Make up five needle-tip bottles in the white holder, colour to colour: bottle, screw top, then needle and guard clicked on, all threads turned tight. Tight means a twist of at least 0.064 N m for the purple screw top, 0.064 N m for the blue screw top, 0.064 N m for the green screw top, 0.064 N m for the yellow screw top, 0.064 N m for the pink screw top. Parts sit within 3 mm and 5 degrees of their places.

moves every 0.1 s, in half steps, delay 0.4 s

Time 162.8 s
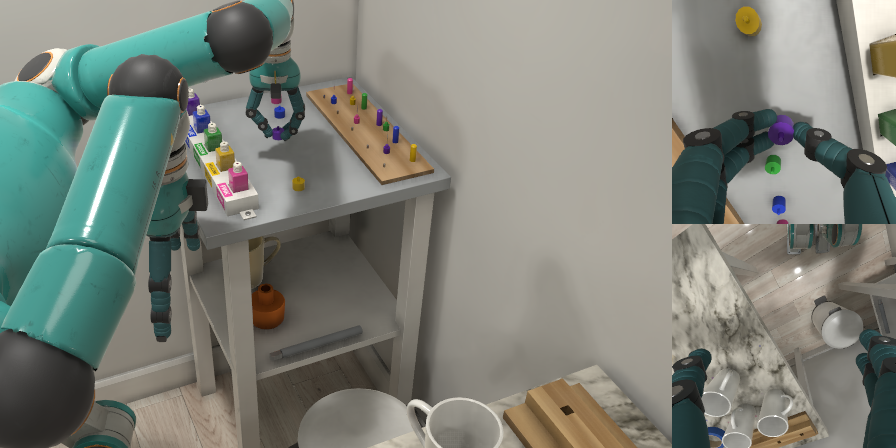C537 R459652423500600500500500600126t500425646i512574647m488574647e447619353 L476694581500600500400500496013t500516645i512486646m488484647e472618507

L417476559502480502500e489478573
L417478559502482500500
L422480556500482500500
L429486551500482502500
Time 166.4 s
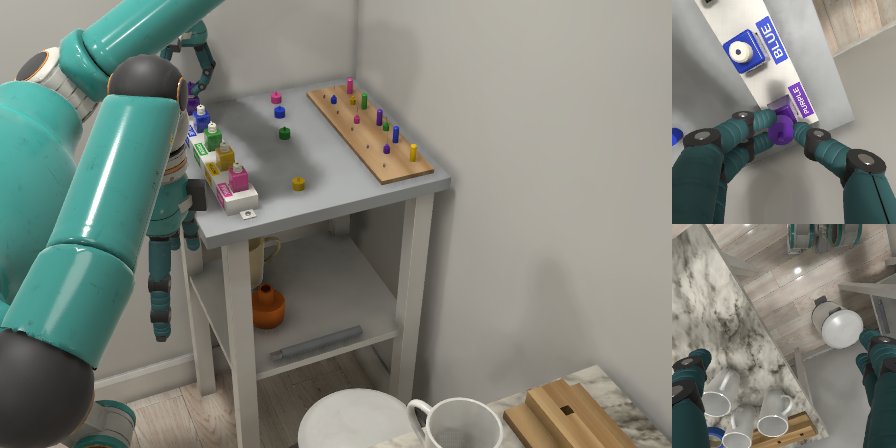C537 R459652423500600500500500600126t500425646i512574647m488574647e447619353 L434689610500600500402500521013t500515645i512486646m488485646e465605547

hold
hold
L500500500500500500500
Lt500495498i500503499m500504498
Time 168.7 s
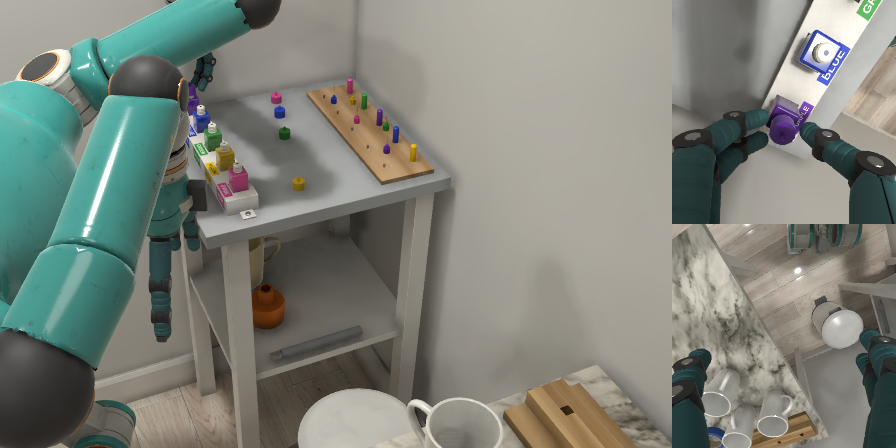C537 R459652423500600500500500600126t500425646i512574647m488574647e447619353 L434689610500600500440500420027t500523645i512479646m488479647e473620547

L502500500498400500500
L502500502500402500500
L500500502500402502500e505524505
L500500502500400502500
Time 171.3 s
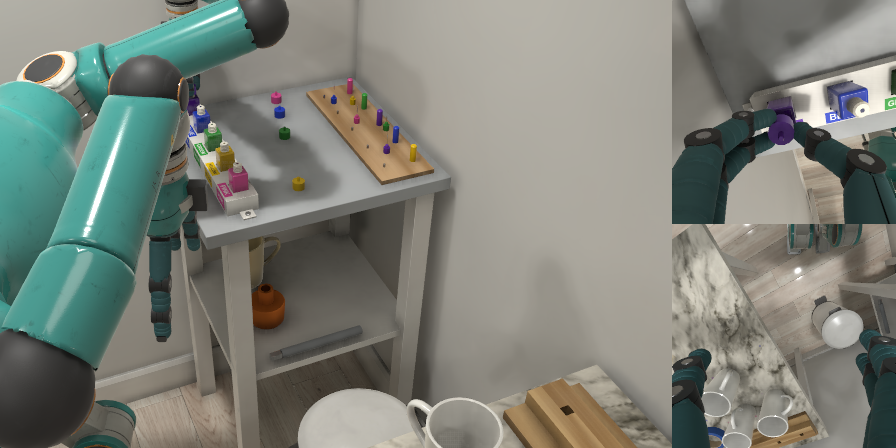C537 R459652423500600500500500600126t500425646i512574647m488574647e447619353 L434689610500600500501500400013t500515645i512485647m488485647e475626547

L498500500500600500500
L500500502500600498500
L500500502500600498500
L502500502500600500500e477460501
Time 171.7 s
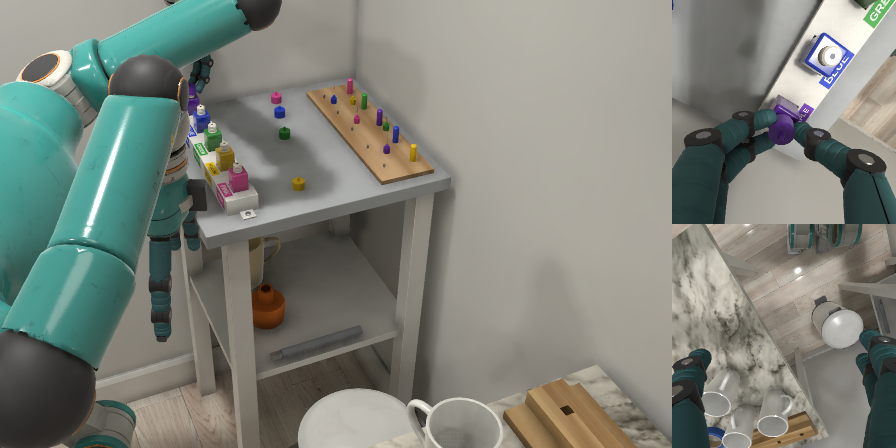C537 R459652423500600500500500600126t500425646i512574647m488574647e447619353 L434690610500600500432500427013t500515645i512485647m488486646e472618547

L502500502502600500500
L502500502502600498500
L502500500500592500500
L502500500500558500500
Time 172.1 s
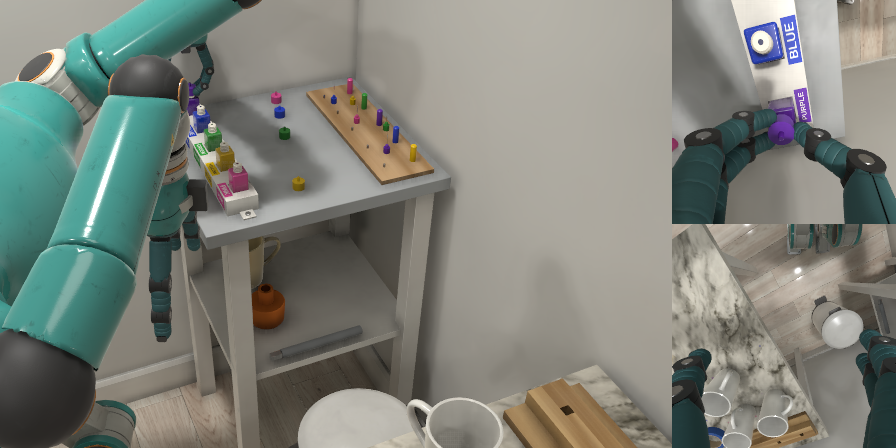C537 R459652423500600500500500600126t500425646i512574647m488574647e447619353 L434690610500600500400500494013t500515645i512485647m488486646e468611547

L500500500500520500500
hold
hold
Lt500490496i500508497m500508497
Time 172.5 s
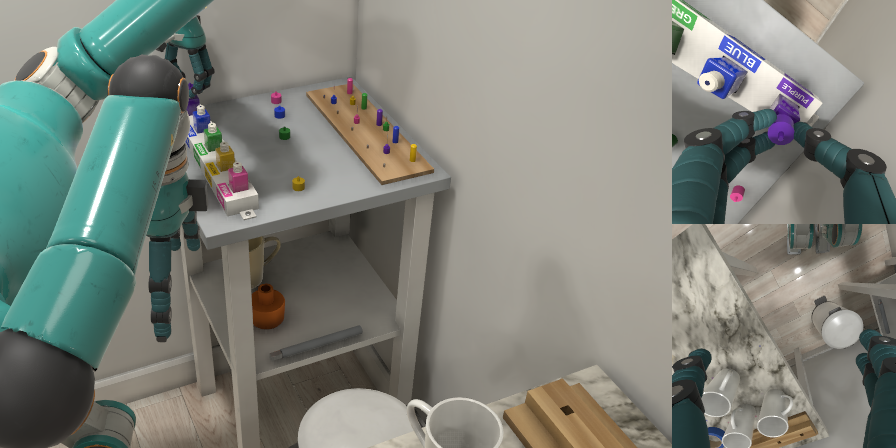C537 R459652423500600500500500600126t500425646i512574647m488574647e447619353 L434690611500600500422500563012t500515645i512485647m488486646e462602548

L500498500500498500500t500497499i500503499m500503499
L500498500500496500500t500501500i500499500m500499500
L500500500500494500500t500502500i500498500m500498500
L500500500500482500500t500503500i500497500m500497500
L500500500500466500500t500504500i500496500m500496500
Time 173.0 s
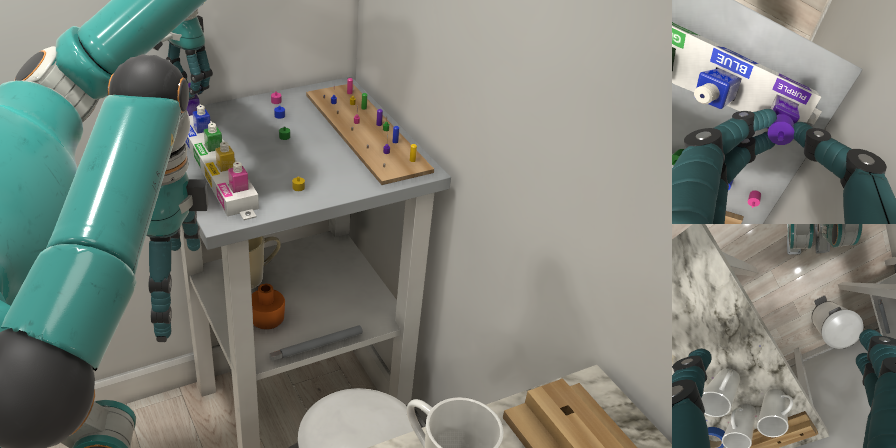C537 R459652423500600500500500600126t500425646i512574647m488574647e447619353 L434690611500600500428500570013t500515645i512485647m488486646e462601548

L500500498500438500500t500505500i500494500m500495500e515520497
L498500498500414500500i500496500
L498500498500404500500t500502500m500498500
L500500498500400500500
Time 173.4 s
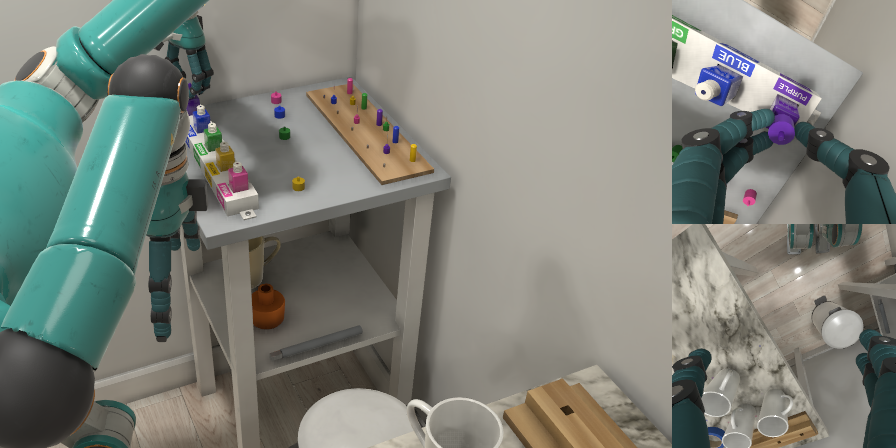C537 R459652423500600500500500600126t500425646i512574647m488574647e447619353 L434690611500600500423500564018t500518646i512483647m488483647e462602548

L500500498498400500500
L498500498498402500500
L500502500500402502500e516534500
L500502500500402502500
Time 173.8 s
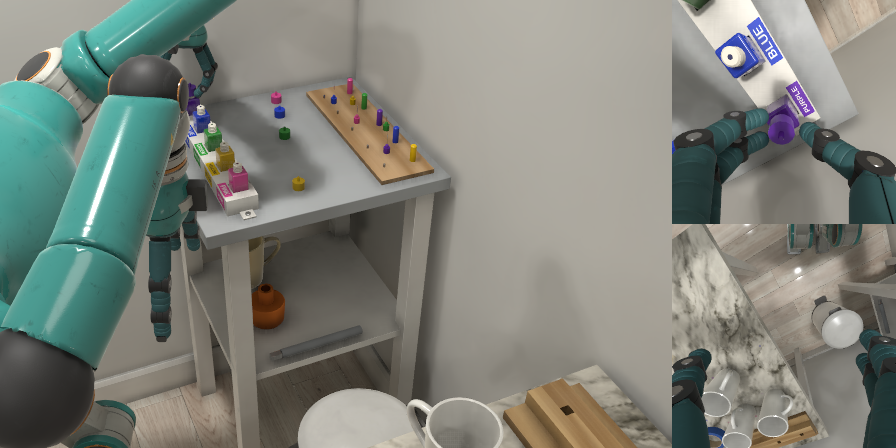C537 R459652423500600500500500600126t500425646i512574647m488574647e447619353 L434690610500600500401500511027t500523646i512478647m488479647e467609547

L502500498500402500500
L502500498500400500500
L502500498500400500500
L502500500500402500500e508524502
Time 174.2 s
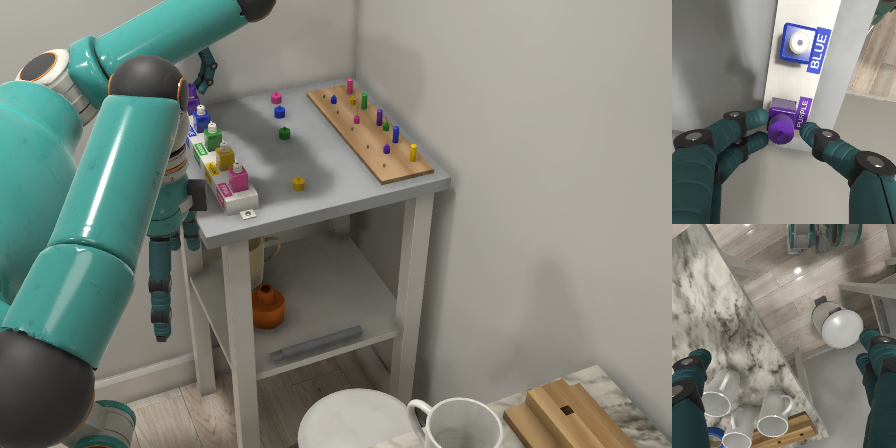C537 R459652423500600500500500600126t500425646i512574647m488574647e447619353 L434690610499600500426500433027t500523646i512478647m488479647e472619547

L500500500500402500500
L500500500500400500500
L502500502500400500500
L502500502500402500500
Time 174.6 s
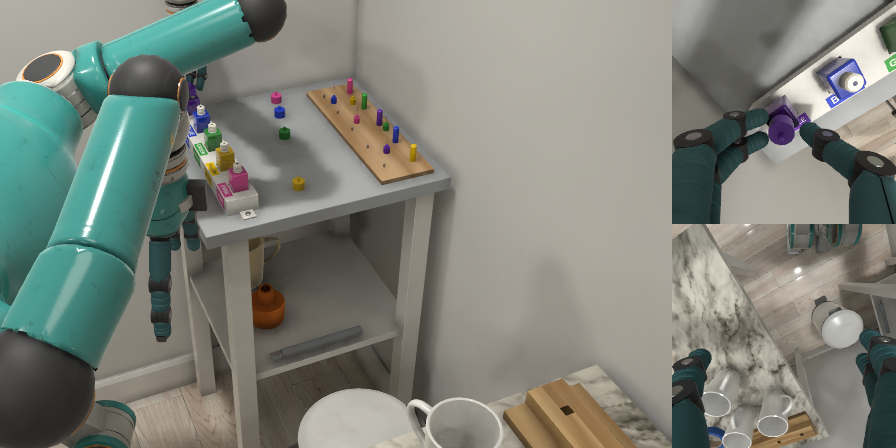C537 R459652423500600500500500600126t500425646i512574647m488574647e447619353 L434690610500600500483500401027t500523646i512478647m488479647e475626547

L502500502500402500500
L502500502500408500500
L500500500498442500500
L500500500
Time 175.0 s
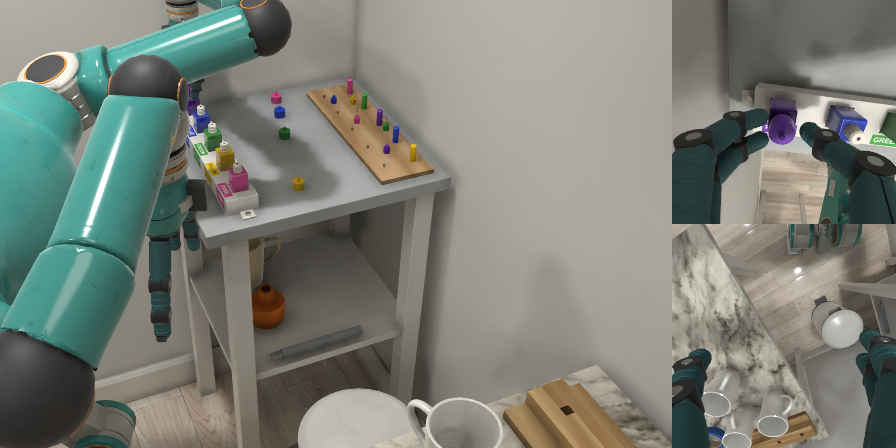C537 R459652423500600500500500600126t500425646i512574647m488574647e447619353 L435690610500600500555500417027t500523646i512478647m488479647e476632548

L500500500500498500500
hold
Lt500496500i500505500m500505500
Lt500495500m500506500
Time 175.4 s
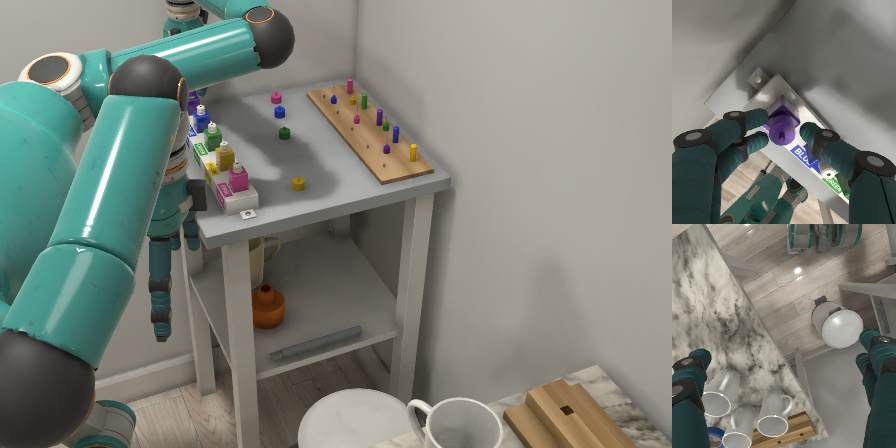C537 R459652423500600500500500600126t500425646i512574647m488574647e447619353 L435690610500600500593500464027t500523646i512478647m488479647e477637549

L500500500500502500500t500495500i500505500
L500500500500504500500t500495500i500506500m500506500
L500500500500506500500t500495500i500505500m500506500
L500500500500514500500t500499500i500506500m500501500
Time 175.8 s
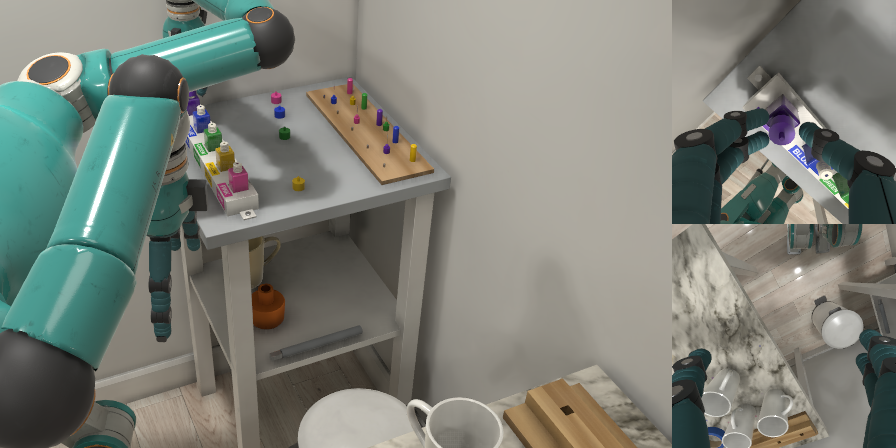C537 R459652423500600500500500600126t500425646i512574647m488574647e447619353 L435690610500600500594500465024t500521646i512480647m488480647e477637549

L500500500500528500500t500496499i500503499m500504499
L500500498500558500500t500491496i500506497m500507497e497478493
L500502498500586500500t500486494i500509496m500511496
L498502498500596500500t500489495i500507497m500509496
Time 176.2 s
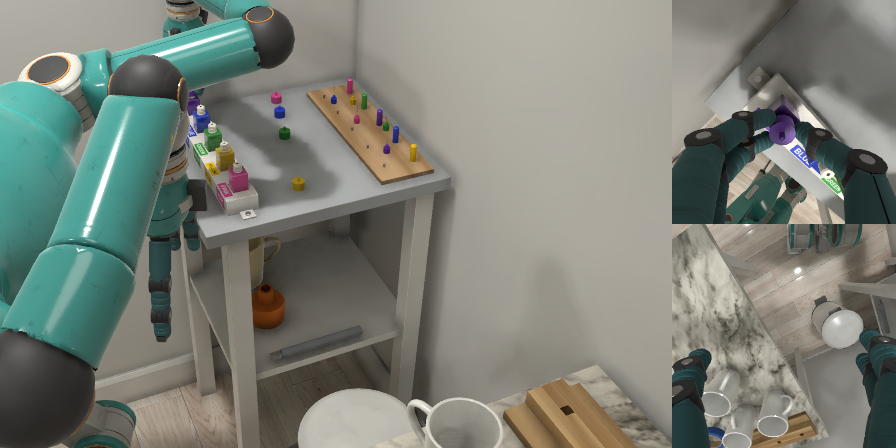C537 R459652423500600500500500600126t500425646i512574647m488574647e447619353 L435690610500600500592500462015t500517646i512485647m488485648e477637549

L498500500500598500500t500490496
L498500500500600498500e490466498
L498500498500602498500
L498500498500600500500
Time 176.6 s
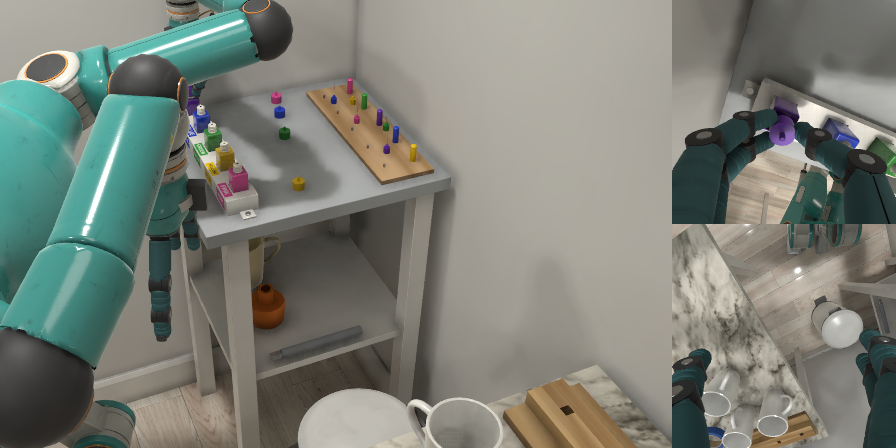C537 R459652423500600500500500600126t500425646i512574647m488574647e447619353 L435690610499600500563500422013t500516645i512486647m488485647e477633548

L498500500500600500500t500490496i500507497
L498500502500600500500e485464503
L498500502500600500500t500489496i500508497m500509497
L500500500500600500500
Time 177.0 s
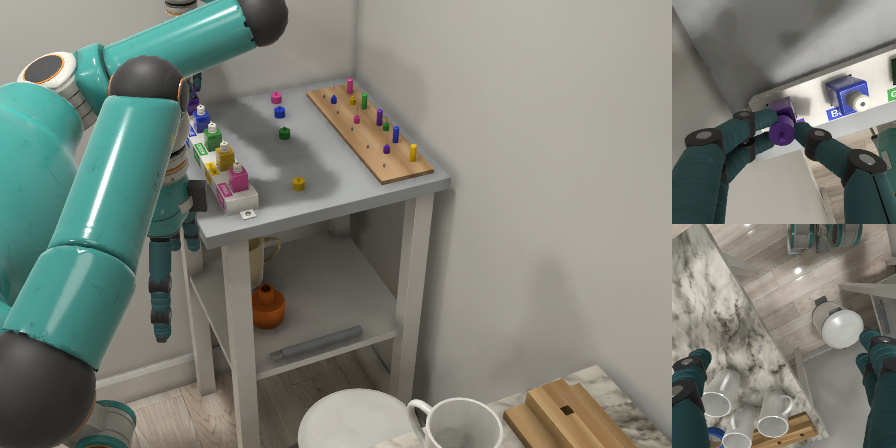C537 R459652423500600500500500600126t500425646i512574647m488574647e447619353 L434690610500600500491500400013t500516645i512486647m488485647e475627547

L500500502500600500500t500488495m500510496
L500500502500600500500i500509497e479460501
L500500502500600500500
L500500502500600500500t500487495m500511496
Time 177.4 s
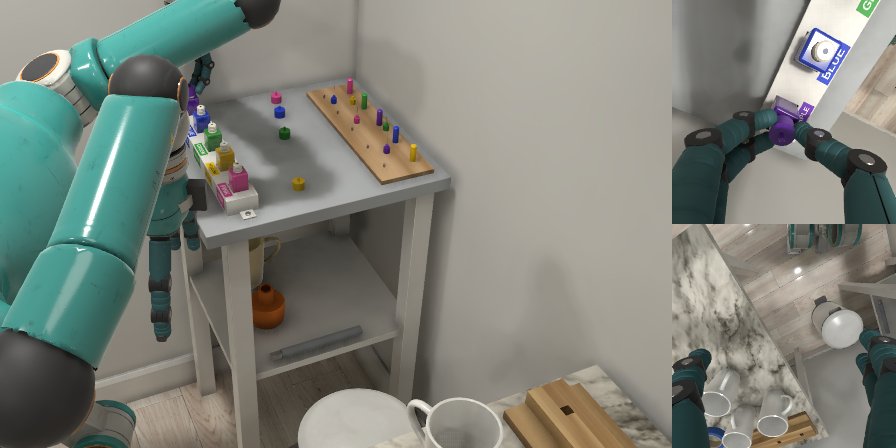C537 R459652423500600500500500600126t500425646i512574647m488574647e447619353 L434690610500600500419500441013t500516645i512486646m488485647e472618547

L502500502500600498500t500486494i500510496
L502498502500600498500t500489495i500508497m500510496
L502500502500592500500t500487495i500509497m500511496e472460504
L502500500502558500500i500510496
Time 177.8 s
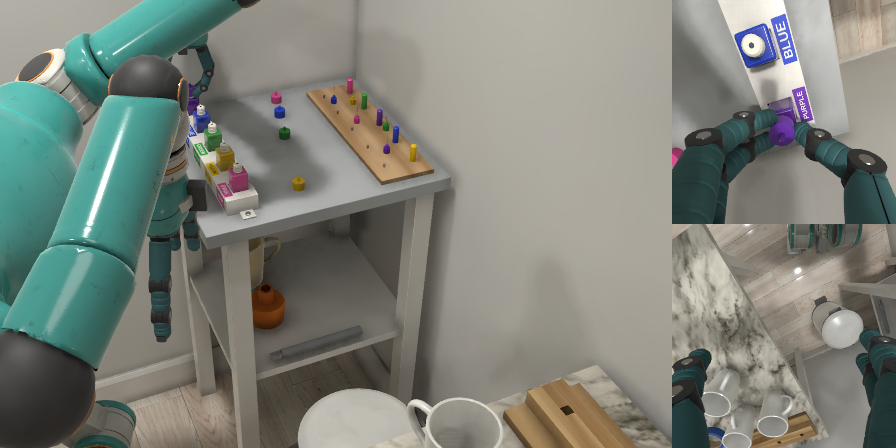C537 R459652423500600500500500600126t500425646i512574647m488574647e447619353 L434690610499600500401500514013t500516645i512486646m488486647e467609547

Lt500491497i500507498m500508497
L500500500
hold
Lt500493497i500505498m500506498
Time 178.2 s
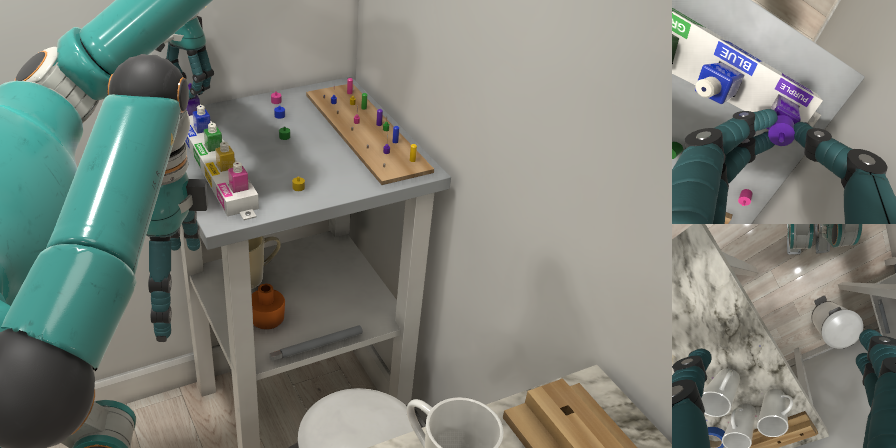C537 R459652423500600500500500600126t500425646i512574647m488574647e447619353 L434690611500600500428500569013t500516645i512486646m488485647e462602548

Lt500497499i500502499m500502499
L500500500500498500500t500501500i500499500m500499500
L500500500500496500500t500502500i500498500m500498500
L500500500500494500500t500503500i500497500m500497500
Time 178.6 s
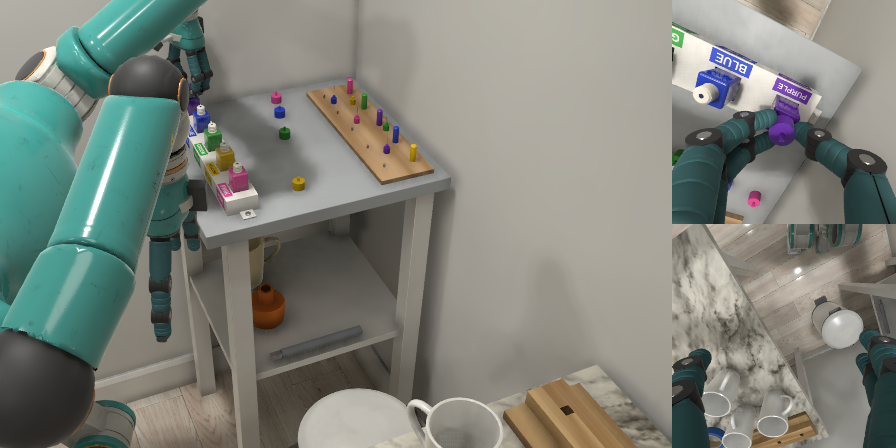C537 R459652423500600500500500600126t500425646i512574647m488574647e447619353 L434690611500600500428500570013t500516645i512486647m488485647e462602548

L500500500500482500500t500504500i500496500m500496500
L500500500500466500500t500505500i500494500m500495500
L498500498498438500500t500503500i500496500
L498500498498414500500
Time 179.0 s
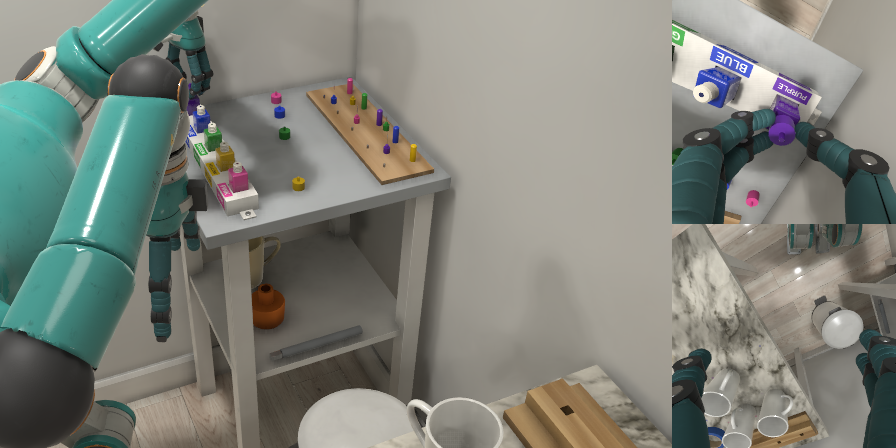C537 R459652423500600500500500600126t500425646i512574647m488574647e447619353 L434690611500600500427500568017t500518646i512484647m488483647e462602548

L498500498500404502500
L500500498500402502500
L500500498500400500500e519534498
L500500500500400500500
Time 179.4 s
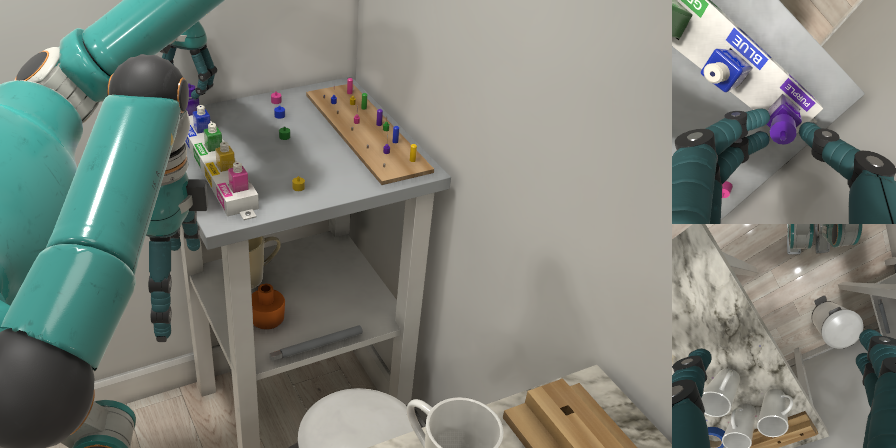C537 R459652423500600500500500600126t500425646i512574647m488574647e447619353 L434690610500600500407500538026t500522646i512479647m488479647e464605548

L500500500500402500500
L500500498500402500500
L500500498500400500500
L502500498500402500500e510528500
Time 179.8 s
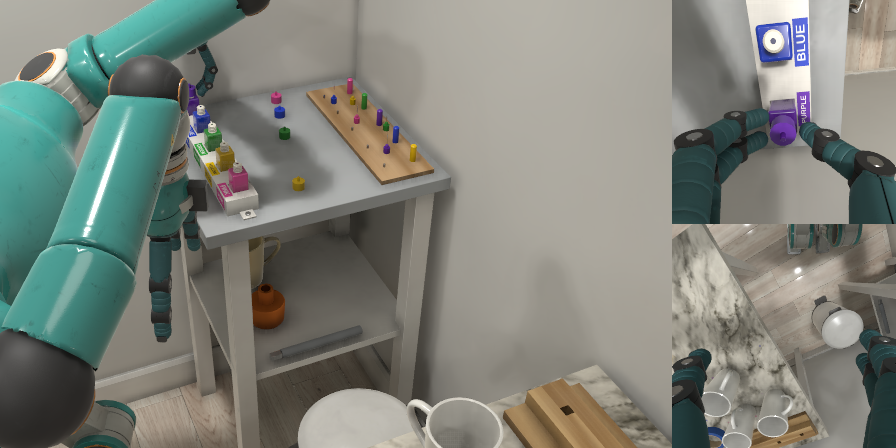C537 R459652423500600500500500600126t500425646i512574647m488574647e447619353 L434690610500600500407500464027t500522646i512479647m488478647e470614547

L502502498500402500500
L502500500500400500500
L502500502500400500500
L502500500498402500500
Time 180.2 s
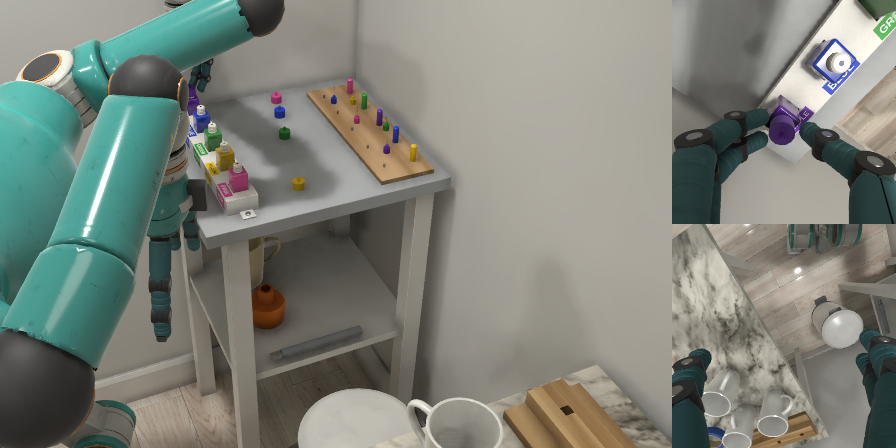C537 R459652423500600500500500600126t500425646i512574647m488574647e447619353 L434690610500600500457500410027t500522646i512479647m488478647e474622547

L502500500498402500500
L500500502500402502500e505524503
L502500502500402502500
L502500502500408500500
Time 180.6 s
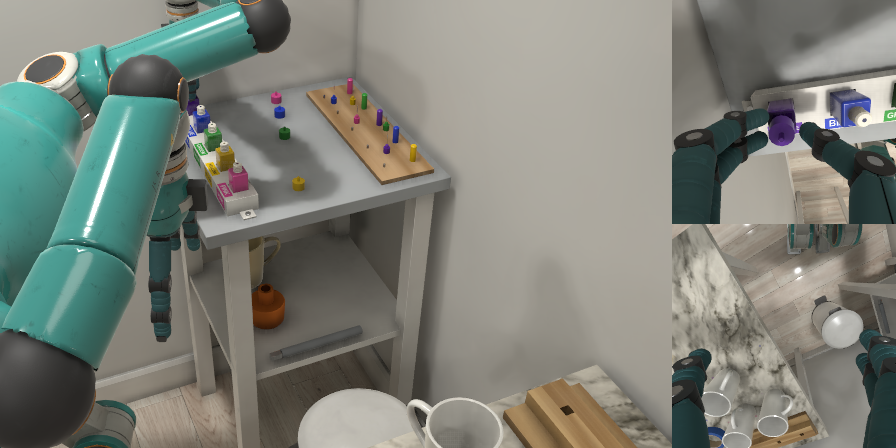C537 R459652423500600500500500600126t500425646i512574647m488574647e447619353 L435690610500600500530500405027t500522646i512479647m488478647e476629547

L500500500500442500500
L500500500500480500500
L500500500
hold
